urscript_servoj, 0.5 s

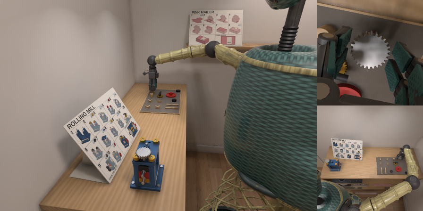R joints 101 42 62 63 107 75 -3, 932 -443 69, 1 0 -100, 35 -94 0, 62. Torso joints 656. Base. Camera 43 771 624, 51 -74 -44, -83 -56 -1
servoj([1.7548, 0.7374, 1.0868, 1.1078, 1.8592, 1.3103, -0.0573])
rq_move(113)
set_torso([0.656])
set_base([0.000, 0.000, 0.0000])

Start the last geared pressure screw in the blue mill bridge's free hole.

servoj([1.7547, 0.7369, 1.0871, 1.1076, 1.8601, 1.3108, -0.0571])
rq_move(166)
